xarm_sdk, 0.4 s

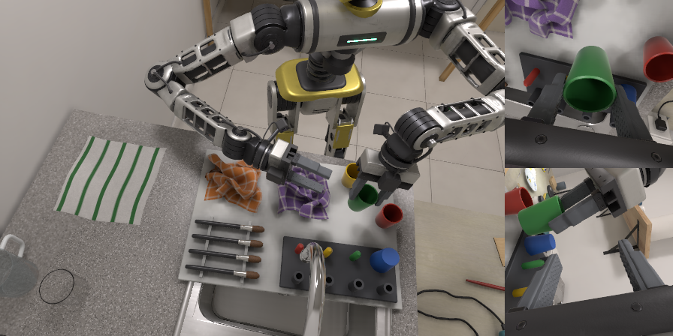R 429 -163 369, 58 82 0, 0 0 100, 65. L 465 -58 325, 22 -21 -95, 33 93 -13, 51. Base. Camera 702 -379 1011, -45 10 -89, 16 99 3
right.set_servo_cartesian([428.8, -163.4, 369.2, 90.1, 0.0, 144.9])
right.set_gripper_position(503)
left.set_servo_cartesian([464.5, -57.5, 325.5, -172.5, 16.2, 162.4])
left.set_gripper_position(391)
base.move(0.0, 0.0, 0.0)

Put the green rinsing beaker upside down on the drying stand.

right.set_servo_cartesian([428.8, -163.3, 369.3, 90.0, 0.1, 144.9])
left.set_servo_cartesian([460.8, -60.0, 332.4, -157.0, 16.3, 168.7])
left.set_gripper_position(375)
base.move(-0.1, 0.0, 0.0)
